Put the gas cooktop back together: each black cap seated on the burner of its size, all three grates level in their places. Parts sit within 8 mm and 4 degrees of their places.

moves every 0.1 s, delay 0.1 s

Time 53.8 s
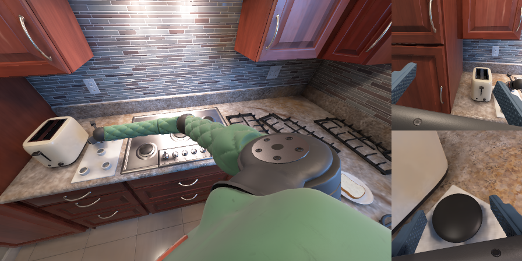C544 R333669406432559543553500585090e497618384 L314532215462507592590525535110e384625100 E453544

R502498499500500500460
R501498500500500500460
R501498500500500500460
R501498500500500500460
R501498500500500500460
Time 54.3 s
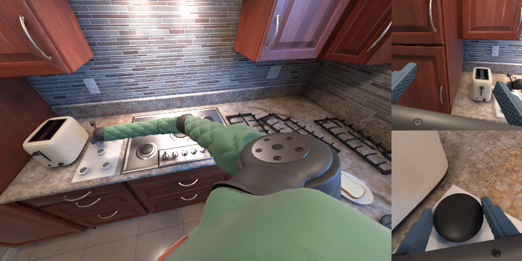C544 R333669406432559543553500585067e496618384 L314532215462507592590525535110e384625100 E453544

R502498500500500500490
R502497499500500501490
R502491500500500501490
R501484500
R501476500
R502474499
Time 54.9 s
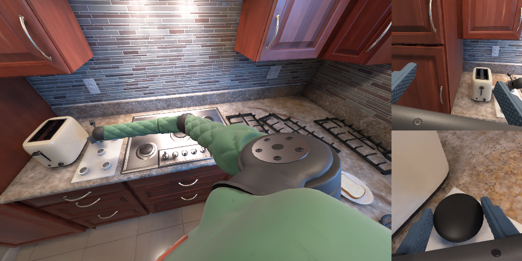C544 R333666406431559543553500585067e497617384 L314532215462507592590525535110e384625100 E453544

R502476500
R502482501
R502489500
hold
hold
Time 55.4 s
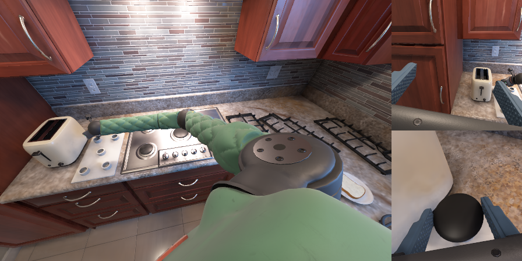C544 R333656406431559543553500585067e497612387 L314532215462507592590525535110e384625100 E453544

R501499500
R503498500
R515495500500501500500
R529492501500502500500
R543491502500503500500
R553491502500504500500
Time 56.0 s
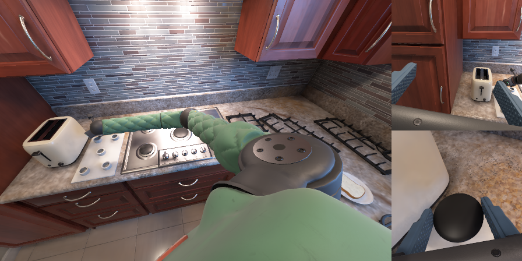C544 R339655406432559544554500584067e503612389 L314532215462507592590525535110e385625100 E453544

R558492502500504500500
R558494502499504500500
R557495502499505500500
R558496502500505500500
R559497502500505500500
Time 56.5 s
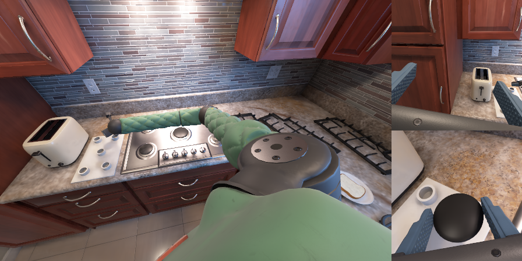C544 R367652406436559548560500580067e528612395 L314532215462507592590526535110e384625100 E453544

R559496502500504500500
R559495502500504500500
R559495503500505500500
R559496503500505500500
R558496502500505500500
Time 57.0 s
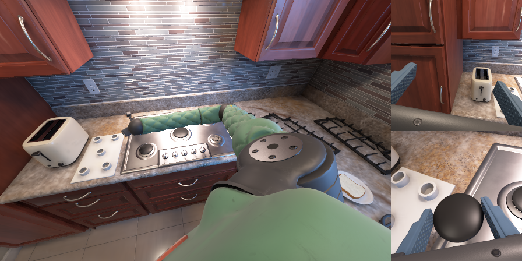C544 R398650407440559554567500575067e556609398 L313532215462507592590526535110e384625100 E453544

R558497502500505500500
R559498503500505500500
R559499502500504500500
R559498502500504500500
R560499502500505500500
